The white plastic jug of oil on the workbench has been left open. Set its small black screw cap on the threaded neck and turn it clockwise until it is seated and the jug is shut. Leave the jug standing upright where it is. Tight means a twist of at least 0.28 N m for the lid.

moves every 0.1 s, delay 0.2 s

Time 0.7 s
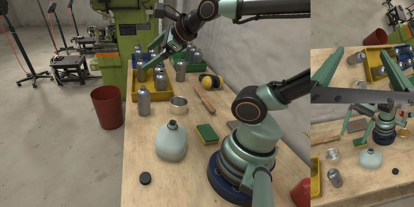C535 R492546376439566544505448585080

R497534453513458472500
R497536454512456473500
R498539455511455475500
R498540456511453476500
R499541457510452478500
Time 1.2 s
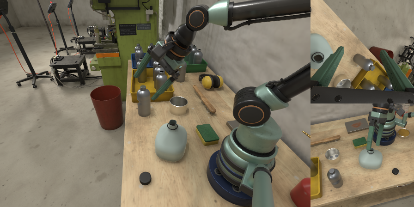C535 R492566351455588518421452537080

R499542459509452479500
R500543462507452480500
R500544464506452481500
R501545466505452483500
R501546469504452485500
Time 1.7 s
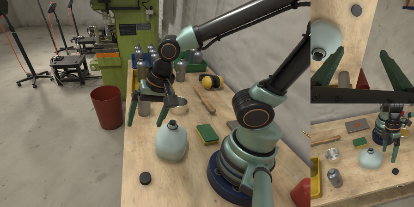C535 R492588333482598503413486454080

R500546475503453488500
R500544480502455491500
R500539486501459494500
R499533491500464498500
R499526495500472500500
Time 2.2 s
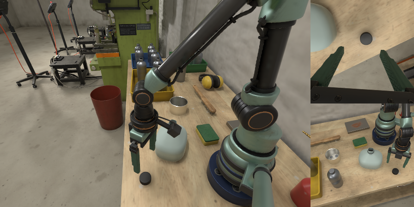C535 R492610322500600500471500404080

R500519498500481500500
R500511500500489500500
hold
hold
R500502500
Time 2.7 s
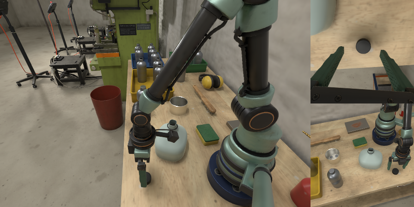C535 R492617321500600500496500400080

R499513499
R499524498500499500500
R499525498
R499519499
R499510499
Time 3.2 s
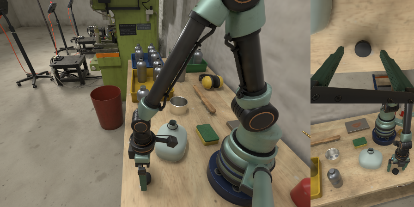C535 R492626321500600500497500400080

hold
hold
R501500500
R501500500500500500460
R500500500500500500460
R500500500500500500460
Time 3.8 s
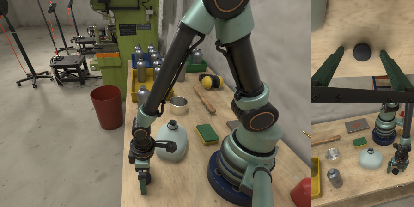C535 R492628321500600500497500400080

R500500500500500500460
R500500500500500500460
hold
hold
hold
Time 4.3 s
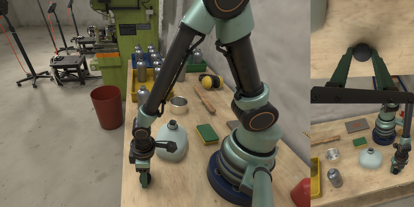C535 R492628321500600500497500400038

R500498501500498500500
R501485501500484500500
R502469503500467500500
R505453508500454500500
R510445515500448500500
R516443523500447500500
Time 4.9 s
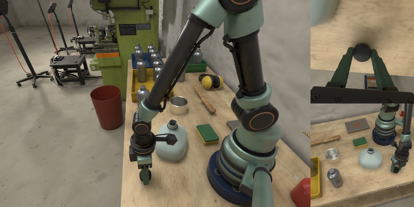C535 R493616322500600500536500407038

R522447529500450499500
R528455537500454499500
R532465543500457499500
R534478546500460499500
R533489545500464499500
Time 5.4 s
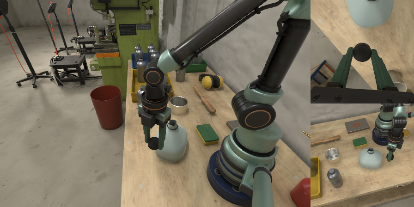C535 R503593336499600500592501461038

R527497536500470499500
R519501525500477500500
R509502513500487500500
R503502505500495500500
hold
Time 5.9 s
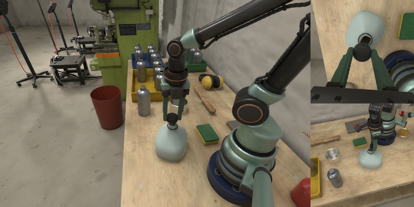C535 R516589354500600500599500515038

hold
R500507502500501500500
R500513504
R500513503500501500500
R500508501
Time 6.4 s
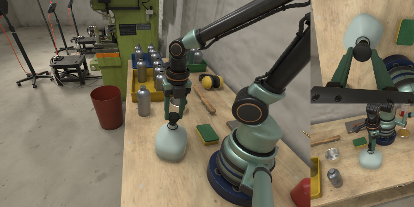C535 R516591355500600500599500515038

R500504500
hold
hold
hold
R500501500
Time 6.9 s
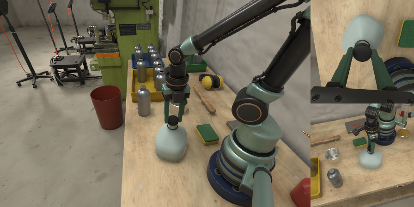C535 R516594355500600500599500514038

R500503500
R500504500
R500505500
hold
hold
R500500500
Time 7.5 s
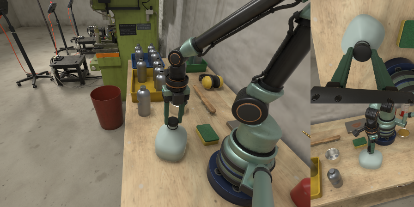C535 R516596355500600500599500514038

hold
R500501500
R500504500
R501507500500503500500
R500505500500515500500
R501503500500530500500
R501503500500544500500
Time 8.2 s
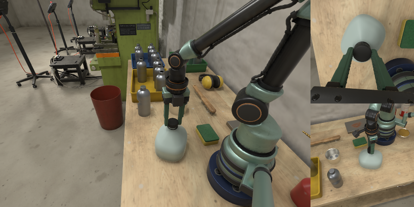C535 R516597355500600500600500506038

R500503500500553500500
R501503499500557500500
R501503499500558500500
R501504499500558500500
R501504499500558500500
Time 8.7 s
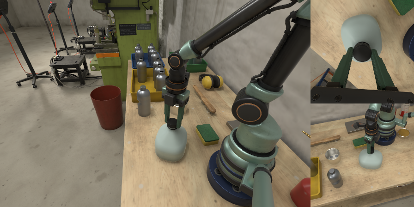C535 R516597355500600500567500426038

R501504499500558500500
R501505499500558500500
R501505499500557500500
R501505499500557500500
R501506499500558500500
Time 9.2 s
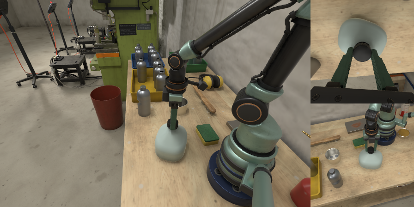C535 R516597355500600500462500407038

R501506499500559500500
R501506499500558500500
R501507499500558500500
R501507499500558500500
R501507499500558500500
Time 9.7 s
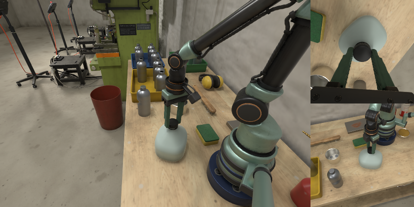C535 R516597355500600500403500475038

R501508498500558500500
R502508498500558500500
R502508498500558500500
R502508498500557500500
R502508499500551500500
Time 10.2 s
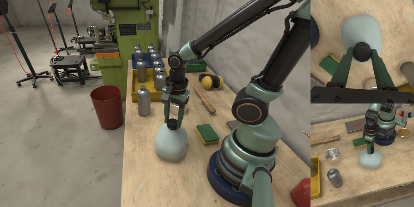C535 R516598355500600500436500577038

R502508499500544500500
R502508499500535500500
R502508499500526500500
R502508499500516500500
hold
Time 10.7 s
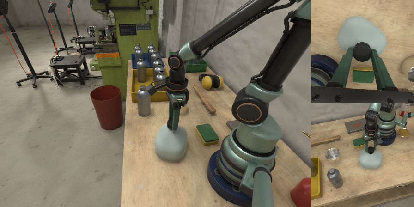C535 R516598355500600500491500600038

hold
R501508499
hold
R501504499500501500500
R500501500500500500500
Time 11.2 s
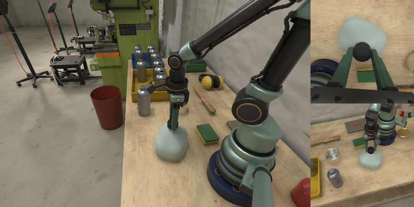C535 R516598355500600500494500600038

R500501500500499500500
hold
hold
R500500500500500500540
R500500500500500500540
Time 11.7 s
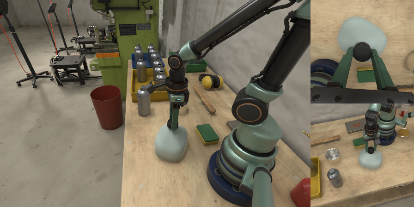C535 R516598355500600500494500600038

R500500500500499500540
hold
R500497500501500501500
R499483500502500503500
R498466501504500505500
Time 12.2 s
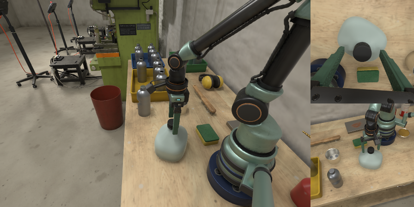C535 R516597355500600500493500600080

R497453502506500509500
R497449502507500511500
R498454502507500511500
R499463501506500508500
R499478501503500505500
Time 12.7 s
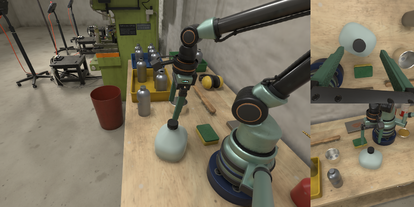C535 R515574356482598512494487599080

hold
hold
hold
hold
hold
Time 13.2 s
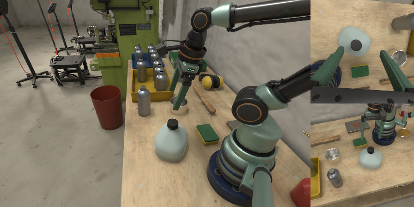C535 R515570356480597513495485599080

hold
hold
hold
hold
hold
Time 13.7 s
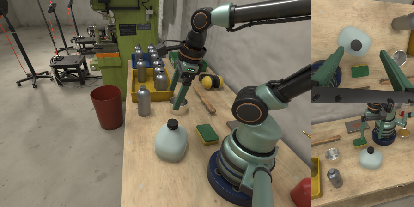C535 R515570356480597513495485599080

done
